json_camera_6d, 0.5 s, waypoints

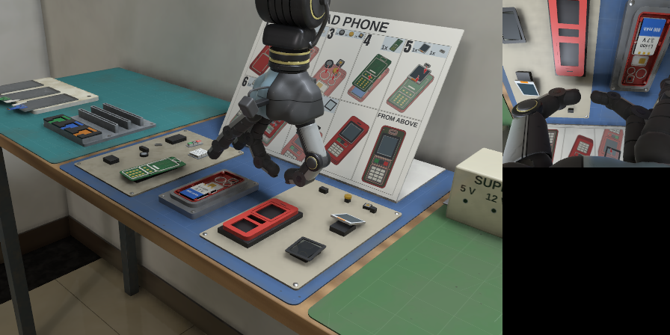R 48 15 830, -4 91 41, -74 -30 61, 15, tips 0 -21 158, 30 124 157, 0 17 160, -30 125 157. Camera 398, 3 -91 -41
{"arm": {"position": [0.048, 0.015, 0.830], "rotation": [-0.677, 0.282, -0.680, -0.735, -0.304, 0.606], "gripper": 0.015, "thumb": [0.000, -0.021, 0.158], "index": [0.030, 0.124, 0.157], "middle": [0.000, 0.017, 0.160], "ring": [-0.030, 0.125, 0.157]}}

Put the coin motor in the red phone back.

{"arm": {"position": [0.155, 0.027, 0.837], "rotation": [-0.678, 0.290, -0.676, -0.735, -0.302, 0.607], "gripper": 0.012, "thumb": [0.000, -0.018, 0.158], "index": [0.030, 0.126, 0.157], "middle": [0.000, 0.017, 0.160], "ring": [-0.030, 0.124, 0.157]}}
